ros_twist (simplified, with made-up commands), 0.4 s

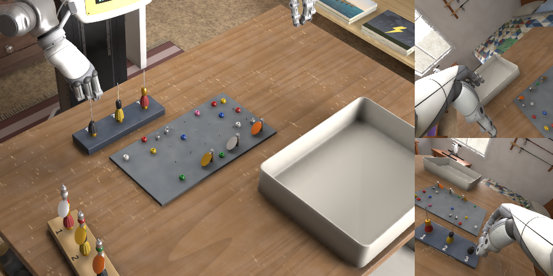R 541 -306 148, 0 17 -98, 99 13 2, 1, tips 18 38 122, 19 64 123, 7 48 72, -11 45 64. L 678 135 323, 0 0 -100, -100 0 0, 104, tips 9 10 133, 25 -112 135, 6 -113 135, -11 -113 131. Camera 1686 -809 1203, -58 43 -69, 56 83 5

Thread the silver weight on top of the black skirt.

right_twist: {linear: {x: -0.001, y: -0.001, z: -0.099}, angular: {x: 0.00, y: 0.00, z: 0.00}}
right_gripper: {position: 0.000}
right_thumb: {thumb_x: 0.000, thumb_y: 0.000, thumb_z: 0.000}
right_index: {index_x: 0.000, index_y: 0.000, index_z: 0.000}
right_middle: {middle_x: 0.000, middle_y: 0.000, middle_z: 0.000}
right_ring: {ring_x: 0.000, ring_y: 0.000, ring_z: 0.000}
left_twist: {linear: {x: 0.000, y: 0.000, z: 0.000}, angular: {x: 0.00, y: 0.00, z: 0.00}}
left_gripper: {position: 0.104}
left_thumb: {thumb_x: 0.000, thumb_y: 0.000, thumb_z: 0.000}
left_index: {index_x: 0.000, index_y: 0.000, index_z: 0.000}
left_middle: {middle_x: 0.000, middle_y: 0.000, middle_z: 0.000}
left_ring: {ring_x: 0.000, ring_y: 0.000, ring_z: 0.000}
